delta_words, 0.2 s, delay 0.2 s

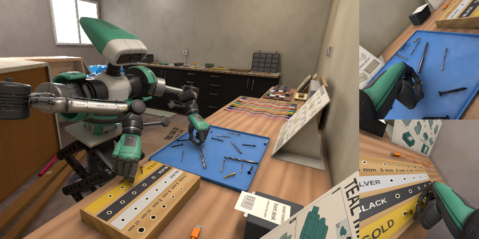R -130 386 557, -9 99 -12, 9 -11 -99, 0, tips 17 33 106, 19 54 108, 7 44 67, -10 42 60, -21 40 55. L 85 413 879, -5 100 -4, -63 0 78, 0, tips 17 -37 106, 19 -53 107, 7 -43 67, -10 -40 59, -21 -40 54. Base. Camera 426, 1 32 95, 100 -4 0

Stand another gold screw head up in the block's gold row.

R right 5 up 21 away 4 ccw 2 open 14t500493500i498513500m500500506r500500502l500498504 L right 6 up 27 away 1 tipaway 1 cw 12 tipright 2t500498499i501503499m500499497r499499499l500499498 B500500500
